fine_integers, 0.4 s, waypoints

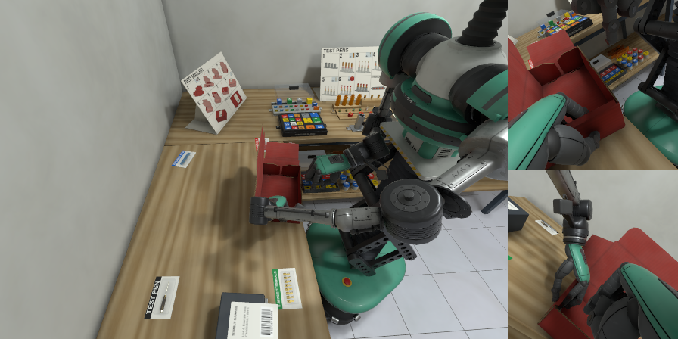R 356 89 144, 36 3 -93, 93 4 36, 0, tips 21 44 80, 17 47 124, 6 44 75, -10 40 66, -22 39 60. L 443 129 32, -30 6 -95, 22 97 -1, 4, tips 17 -52 119, 23 -72 129, 4 -71 125, -17 -68 124, -30 -92 108. Base. Camera 565 583 713, -3 -72 -69, -100 5 -1
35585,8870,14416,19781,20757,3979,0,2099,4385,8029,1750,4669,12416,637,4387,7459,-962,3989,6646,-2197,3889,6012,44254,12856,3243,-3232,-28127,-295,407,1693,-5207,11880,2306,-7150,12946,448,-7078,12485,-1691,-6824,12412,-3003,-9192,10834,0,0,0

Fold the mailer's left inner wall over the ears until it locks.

39408,11196,10718,19618,20957,4065,0,2099,4395,7994,1743,4765,12489,571,4358,7504,-966,3958,6667,-2227,3895,6015,44177,12969,2762,-3149,-28111,-393,0,2125,-7451,10406,2221,-6139,12849,448,-6772,12391,-1553,-5695,12108,-2787,-9275,10827,5,-11,-3
